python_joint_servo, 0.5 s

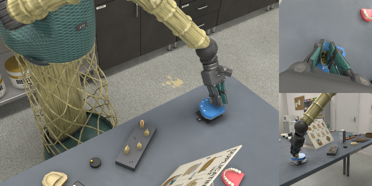R joints 121 -13 34 86 -80 -40 103, 840 176 1032, 49 -9 -87, -20 -98 -1, 15. Torso joints 778. Base. Camera 1196 -724 1951, -48 54 -69, 75 67 0
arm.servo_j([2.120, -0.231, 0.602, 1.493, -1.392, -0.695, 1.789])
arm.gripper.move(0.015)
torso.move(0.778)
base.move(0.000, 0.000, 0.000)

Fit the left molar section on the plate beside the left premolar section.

arm.gripper.move(0.030)
